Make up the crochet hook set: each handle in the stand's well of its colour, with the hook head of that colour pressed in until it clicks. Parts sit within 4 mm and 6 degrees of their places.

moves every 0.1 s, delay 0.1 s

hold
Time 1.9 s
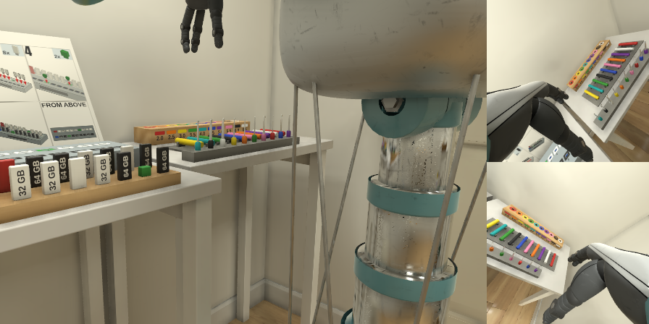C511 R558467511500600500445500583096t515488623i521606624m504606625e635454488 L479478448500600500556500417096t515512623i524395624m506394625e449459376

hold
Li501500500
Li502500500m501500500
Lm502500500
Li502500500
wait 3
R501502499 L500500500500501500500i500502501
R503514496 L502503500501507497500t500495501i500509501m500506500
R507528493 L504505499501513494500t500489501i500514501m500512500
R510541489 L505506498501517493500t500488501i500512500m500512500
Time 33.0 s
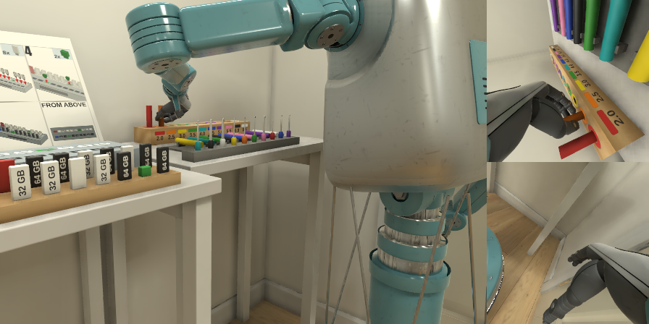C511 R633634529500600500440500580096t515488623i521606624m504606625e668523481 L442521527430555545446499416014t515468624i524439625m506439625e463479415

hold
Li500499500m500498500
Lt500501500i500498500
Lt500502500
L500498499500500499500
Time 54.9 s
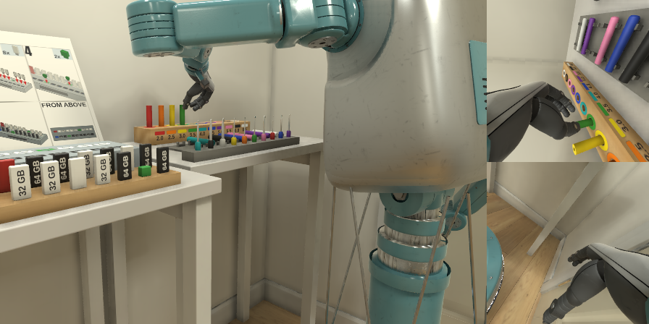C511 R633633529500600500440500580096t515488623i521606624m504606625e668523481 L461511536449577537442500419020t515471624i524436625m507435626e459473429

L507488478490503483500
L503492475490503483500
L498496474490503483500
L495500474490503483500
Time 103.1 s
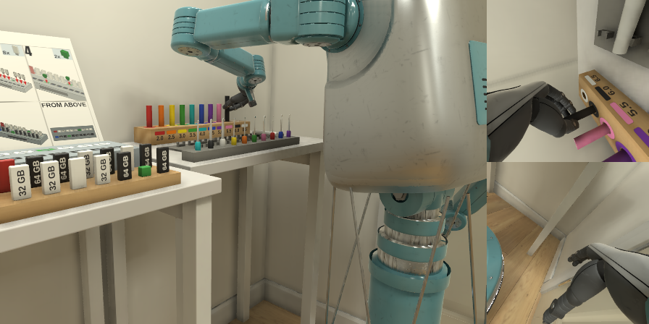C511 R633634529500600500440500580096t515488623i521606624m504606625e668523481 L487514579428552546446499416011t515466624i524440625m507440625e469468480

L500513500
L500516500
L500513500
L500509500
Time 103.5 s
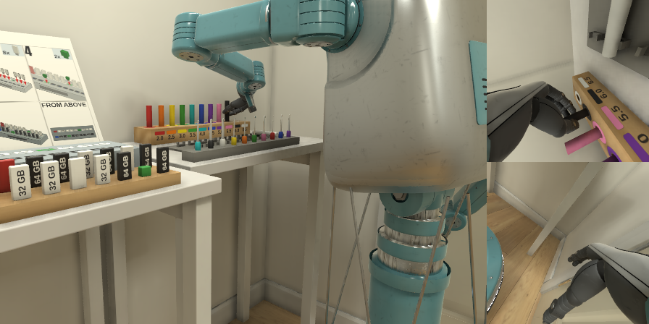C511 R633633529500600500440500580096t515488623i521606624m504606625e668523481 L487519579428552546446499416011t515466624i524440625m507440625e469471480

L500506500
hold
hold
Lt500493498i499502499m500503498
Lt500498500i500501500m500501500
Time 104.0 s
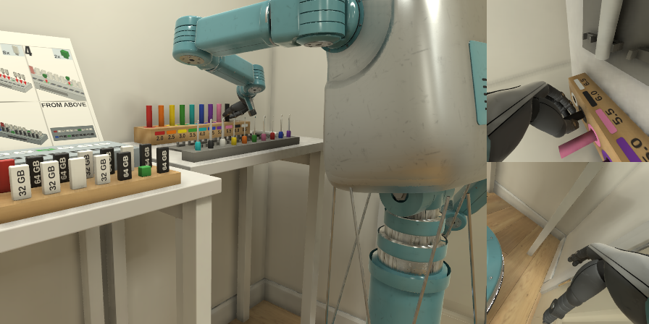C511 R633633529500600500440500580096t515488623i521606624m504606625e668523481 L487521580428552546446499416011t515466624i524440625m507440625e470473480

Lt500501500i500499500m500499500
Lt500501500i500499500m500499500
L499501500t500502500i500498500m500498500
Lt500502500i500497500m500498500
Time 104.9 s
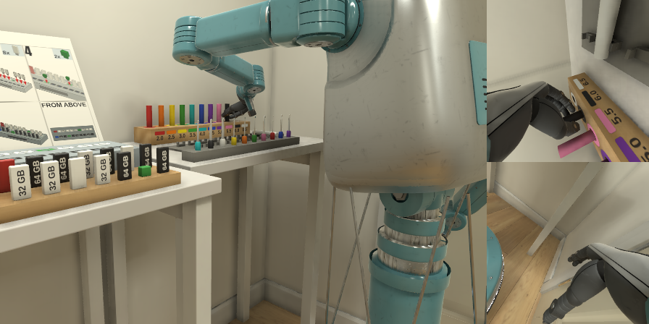C511 R633633529500600500440500580096t515488623i521606624m504606625e668523481 L487521579428552546446499416019t515470625i524436625m507436625e470473480

L505491497496501493500
L509483494492502487500
L511479492490503484500
L512479491490503483500
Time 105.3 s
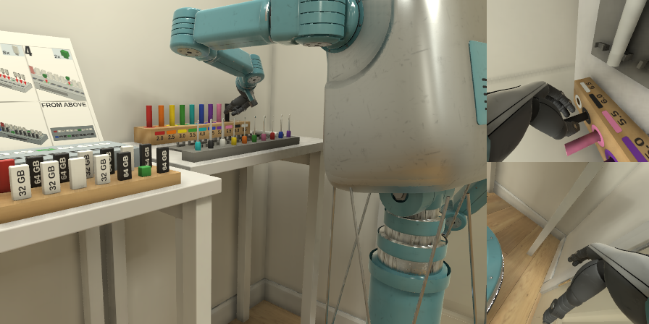C511 R633633529500600500440500580096t515488623i521606624m504606625e668523481 L490517578436563543444499417019t515470625i524436625m507436625e469469479

L511481490490503483500i500499500e497472493
L511482489490503483500
L511483489489503483500
L511484488489503483500
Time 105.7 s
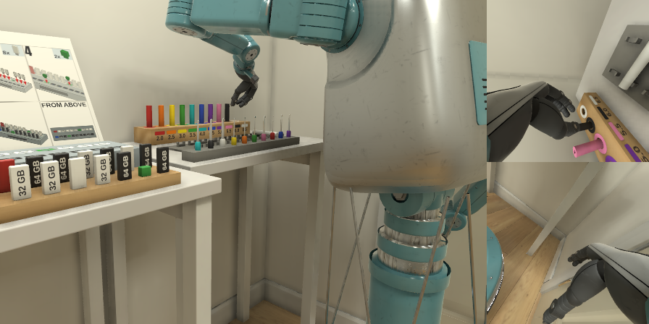C511 R633633529500600500440500580096t515488623i521606624m504606625e668523481 L495510573455582535440501420020t515470624i524435625m507436625e467458476

L513488487490503483500
L515493486490503483500
L515499485490503483500
L515504486489502483500
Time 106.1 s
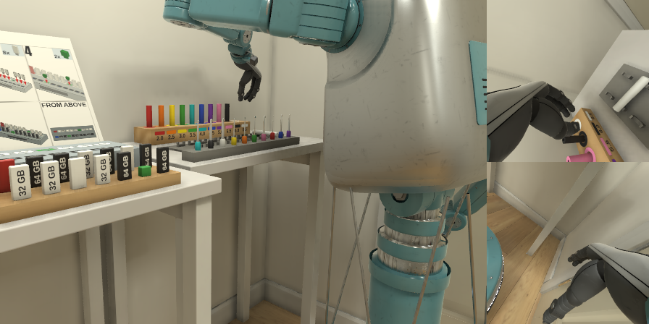C511 R633633529500600500440500580096t515488623i521606624m504606625e668523481 L502506567477595523437504422020t515470624i524435625m507436625e467454473

L513510488489502482500
L512514489490503483500
L510517491490503483500
L509519492490503483500
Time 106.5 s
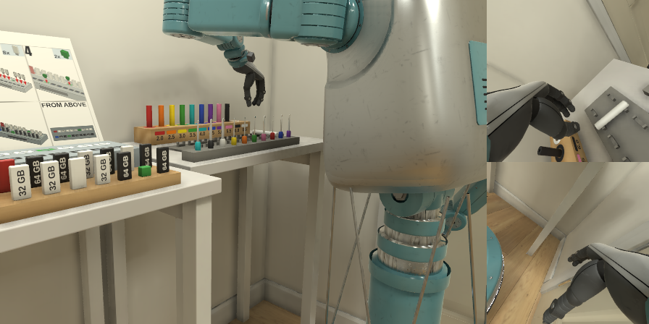C511 R633633529500600500440500580096t515488623i521606624m504606625e668523481 L508510561502600509436508424020t515470624i524435625m507436625e465460473

L508521493490503483500e503523505
L507522494490503483500
L506522494490503484500
L505522495490503484500
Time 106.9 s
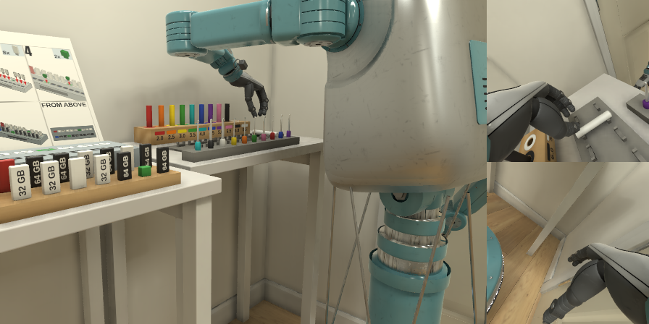C511 R633633529500600500440500580096t515488623i521606624m504606625e668523481 L512519558527596494435513425020t515470624i524435625m507436625e466470475

L504518496490503484500
L502513498490503484500
L501507499494502490500
hold
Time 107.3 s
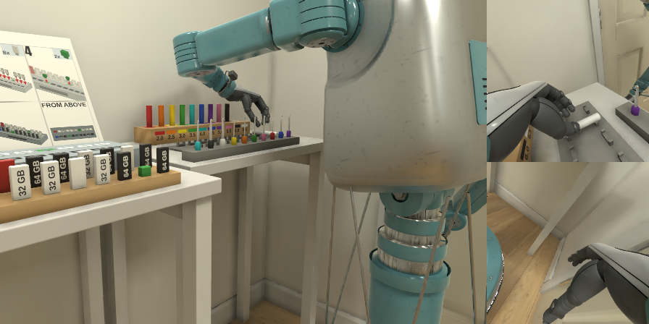C511 R633633529500600500440500580096t515488623i521606624m504606625e668523481 L514525556547586479435517426020t515470624i524435625m507436625e470481479

hold
hold
hold
L501509500499500500500
L502517501
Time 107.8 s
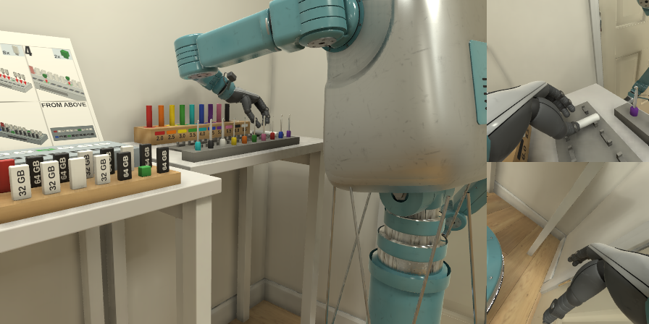C511 R633633529500600500440500580096t515488623i521606624m504606625e668523481 L514525556547586479435517426020t515470624i524435625m507436625e471482480

L502518501
L501512500
L500507499
hold
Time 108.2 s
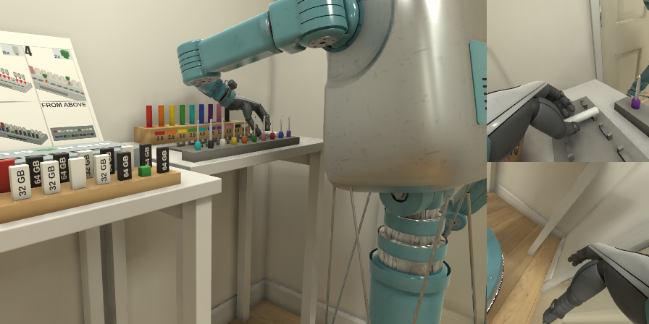C511 R633633529500600500440500580096t515488623i521606624m504606625e668523481 L515532556547585478435517426020t515470624i524435625m507436625e473485480

L500500501
hold
hold
L500501500t500495500i500504500m500505500
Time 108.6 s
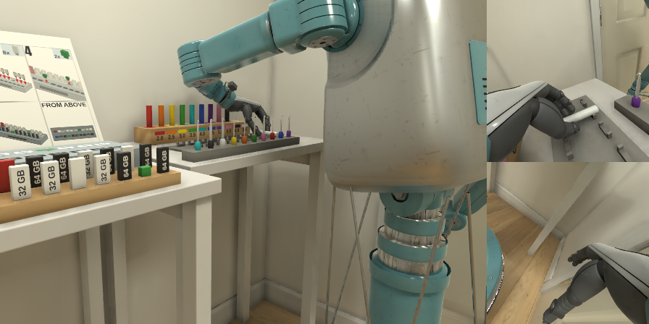C511 R633633529500600500440500580096t515488623i521606624m504606625e668523481 L515532556547585478435517426020t515470624i524435625m507436625e473485480

L500502500
Lt500495500i500504500m500505500
Lt500500499i500504500
Li500504500m499500499
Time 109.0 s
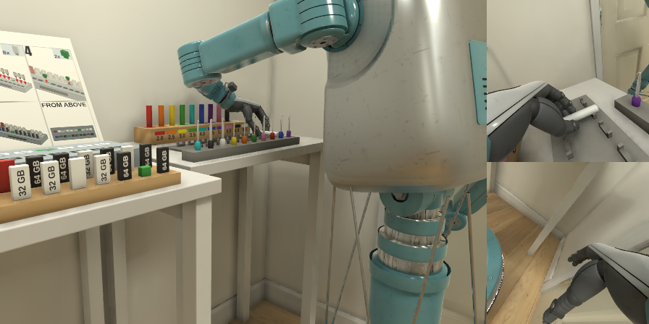C511 R633633529500600500440500580096t515488623i521606624m504606625e668523481 L515533556547585478435517426013t515467625i524439625m507439626e473486480

Lt500497499i499500500m499502499
Lt501492499i499500500m500503499
L500498500501500501500t501488498i499502499m500505499
L501488499504499506500t501488497i500504498m500506498e490485493
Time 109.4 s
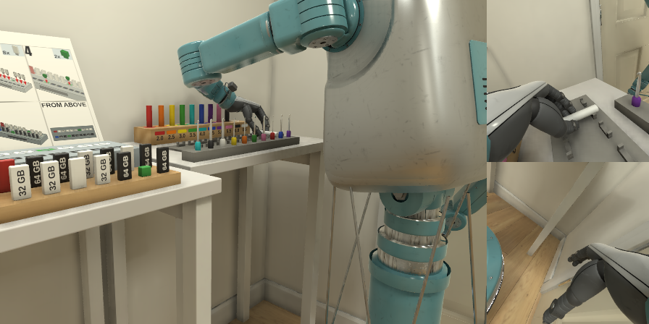C511 R633633529500600500440500580096t515488623i521606624m504606625e668523481 L515533556547585478435517426012t515467624i523439626m506440625e473486481

L502476499508498512500i500505498
L502469498510497516500m499507497
L502469498510497517500
L502469499510497516500
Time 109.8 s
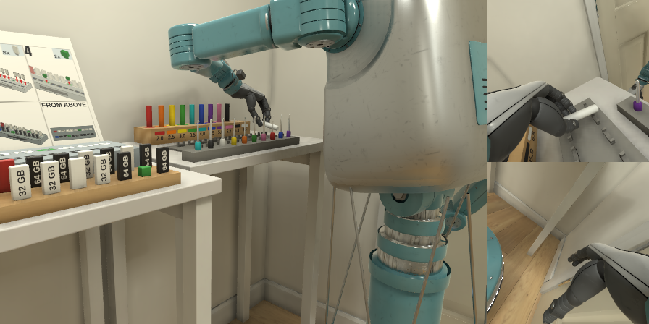C511 R633633529500600500440500580096t515488623i521606624m504606625e668523481 L515523556531594490435513425011t515466624i524440625m506440626e468477476

L503469499510497516500
L502469500510497516500e497462494
L501470502509497516500
L498472506509497516500
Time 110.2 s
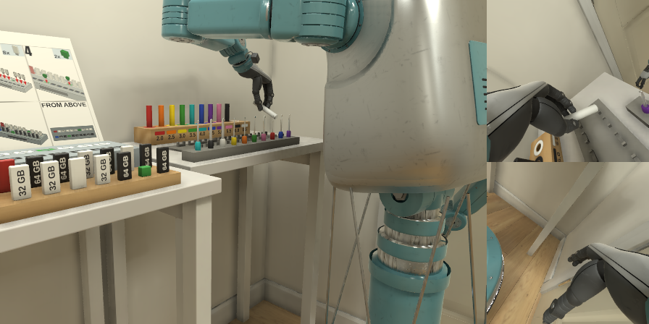C511 R633633529500600500440500580096t515488623i521606624m504606625e668523481 L515511556508600505436509424010t515466624i524440625m506440625e465462472

L497473509510497516500
L495476512510497516500
L493479515510498517500
L491484519510498517500
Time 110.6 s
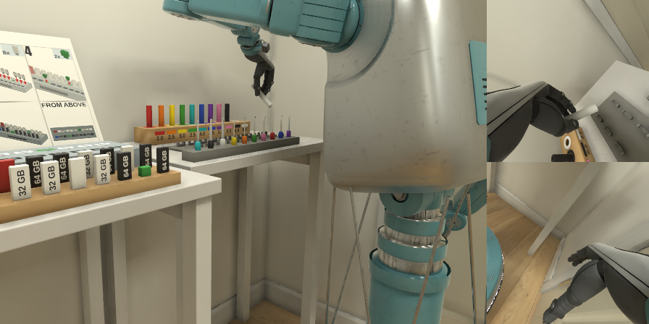C511 R633633529500600500440500580096t515488623i521606624m504606625e668523481 L513500561485597519437505422010t515466624i524440625m506441625e467450472

L489487522510497516500
L487493522510497516500e510488511
L486499522510497517500
L485506520510497517500
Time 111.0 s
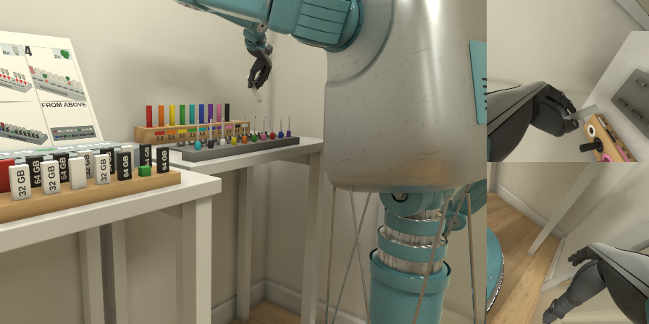C511 R633633529500600500440500580096t515488623i521606624m504606625e668523481 L507495570462587531440502420010t515466624i524440625m506441625e471444476

L484514518510497517500
L484520515510497517500
L487523512510497516500
L491525509510497516500
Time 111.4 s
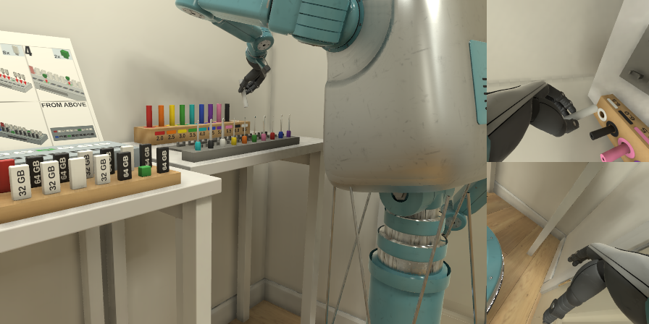C511 R633633529500600500440500580096t515488623i521606624m504606625e668523481 L499501578441570540443499418010t515466624i524440625m506441625e473447481

L495524505510497516500
L498518502507499511500
L500510501503500504500
L499505500
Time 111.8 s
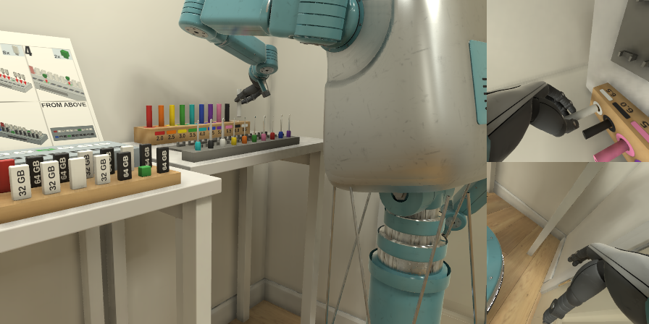C511 R633633529500600500440500580096t515488623i521606624m504606625e668523481 L497508580429554545446499416010t515466624i524440625m506441625e474457486

hold
hold
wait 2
L495501510500500502500e504497505
L490502519501500503500t499490497m500507497
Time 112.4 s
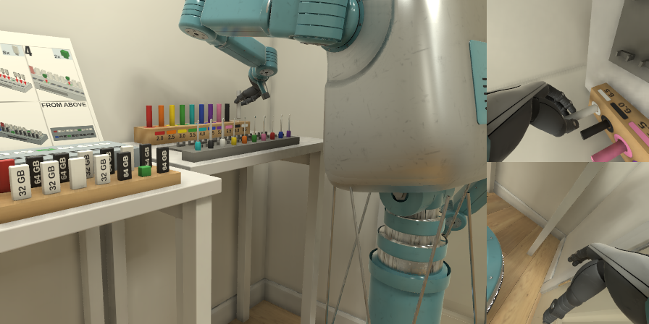C511 R633633529500600500440500580096t515488623i521606624m504606625e668523481 L497509580429554545446499416010t515466624i524440625m506441625e474458486

L492503518
L495504510
L498505504
L500507501
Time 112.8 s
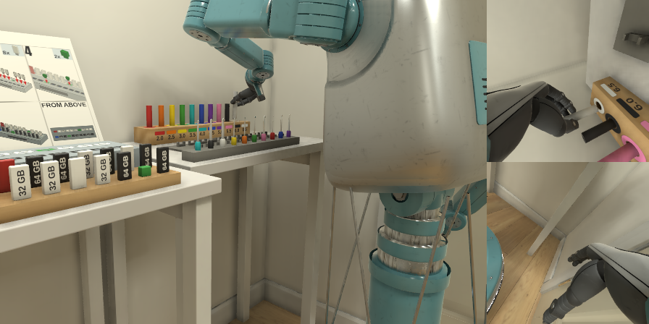C511 R633634529500600500440500580096t515488623i521606624m504606625e668523481 L494510586427552545446498416010t515466625i524440625m506441625e476459489

L501508500
L500508500
L500512500
L500515500
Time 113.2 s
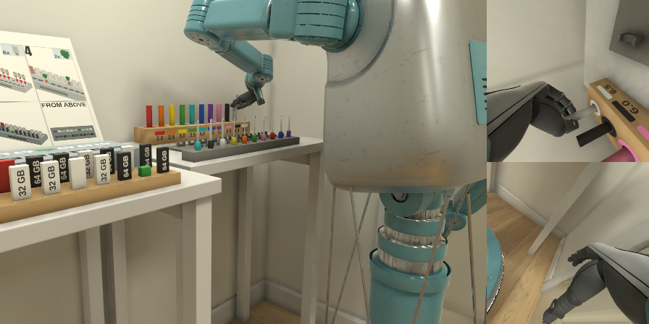C511 R633633529500600500440500580096t515488623i521606624m504606625e668523481 L494513587427552546446498416010t515466625i524440625m506441625e476461489

L500515500
L500513500
L499509500
L500506499
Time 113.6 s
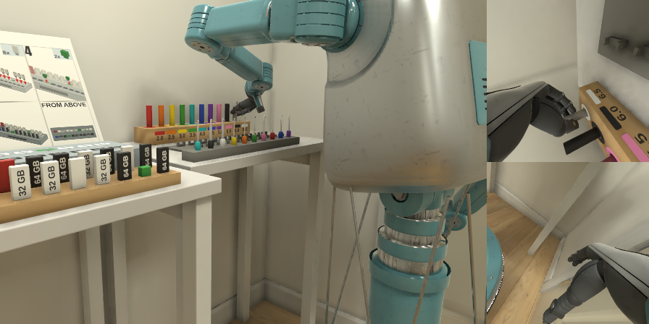C511 R633633529500600500440500580096t515488623i521606624m504606625e668523481 L494519587427552546446498416010t515466625i524440625m506441625e477465490

hold
hold
L499501500
hold
hold
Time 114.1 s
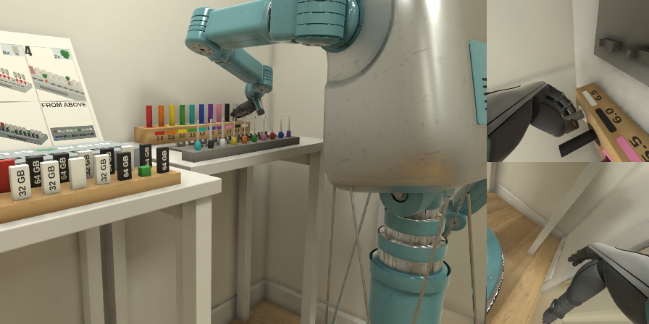C511 R633633529500600500440500580096t515488623i521606624m504606625e668523481 L494521587428552546446498416010t515466625i524440625m506441625e477467490

Lt500495499i499502500m500504499
Lt501500500i500501500m500501500
Lt500501500i500499500m500499500
Lt500501500i500498500m500498500
Lt500502500i500497500m500498500
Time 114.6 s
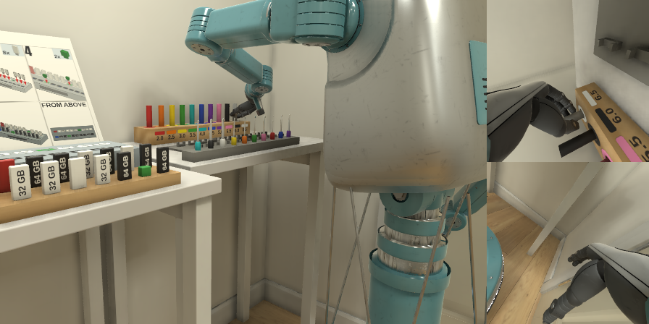C511 R633634529500600500440500580096t515488623i521606624m504606625e668523481 L494521587428552546446498416013t515467625i524439625m506440626e477467490

Lt500503500i500497500m500497500
Lt500504500i500496500m500496500
Li500498500
hold
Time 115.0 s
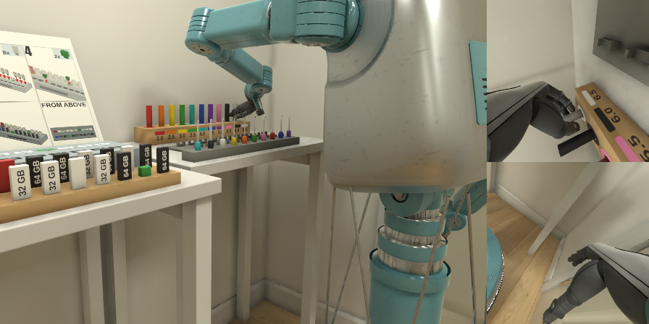C511 R633633529500600500440500580096t515488623i521606624m504606625e668523481 L494521587427552545446498416020t514471625i524435625m506436626e477467490

hold
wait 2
L503496498e501494501
L508491495
L515483490
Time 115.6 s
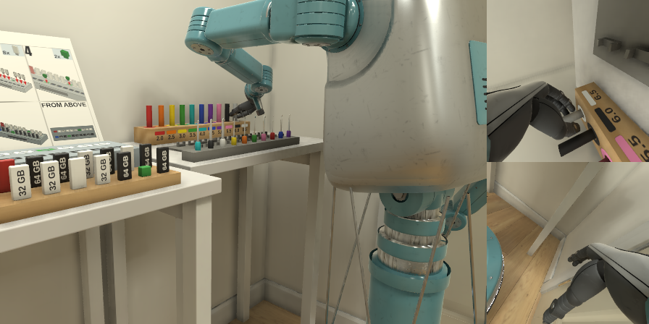C511 R633633529500600500440500580096t515488623i521606624m504606625e668523481 L494521586427552546446498416022t514472625i524435625m506435626e477466490

L521477485
L523475481
L522477479e500482498
L516483484
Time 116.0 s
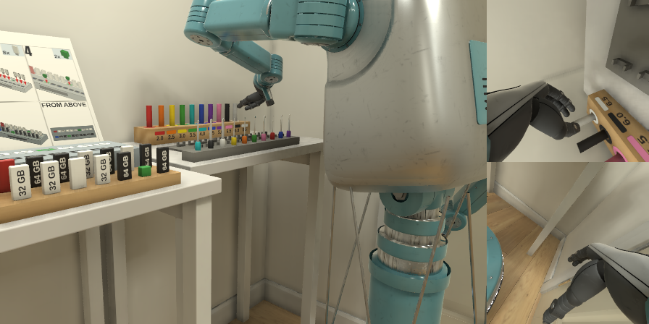C511 R633633529500600500440500580096t515488623i521606624m504606625e668523481 L502512581428552546446498416022t514472625i524435625m506434626e476460489

L507492492
hold
L500500500
hold
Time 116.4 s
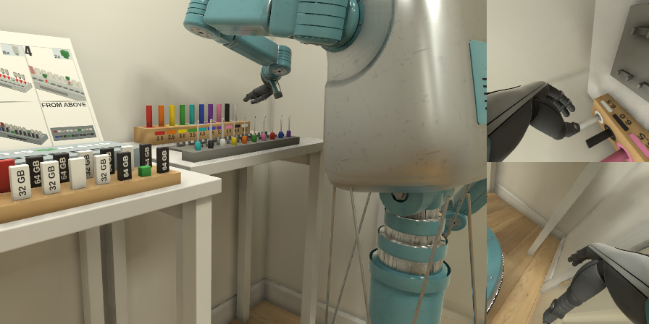C511 R633634529500600500440500580096t515488623i521606624m504606625e668523481 L506508576428552546446498416022t514472625i524435625m506434626e476457489

hold
hold
R500498500 L500498500e499504499
R500494501e502495500 L501493500e498510496
R499487501e503489500 L501485500e498512493
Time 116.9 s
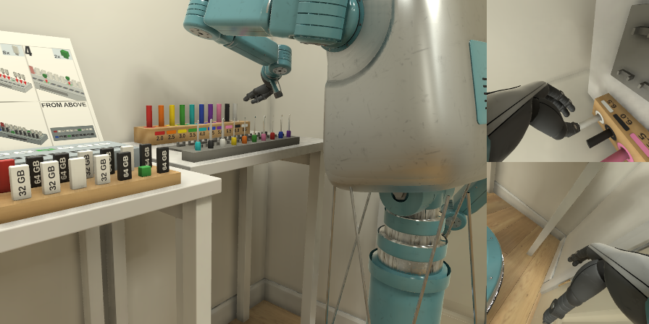C511 R633633529500600500440500580096t515488623i521606624m504606625e668523481 L506507576427552546446498416022t514472625i524435625m506434626e476457489

R499480501e504483499 L500479499e500507491
R500475500e507479497 L499474499501500501500e502502490
R500474500501500500500e507478497 L500473500e503498491
R500475500e507478497 L500475500e504495493
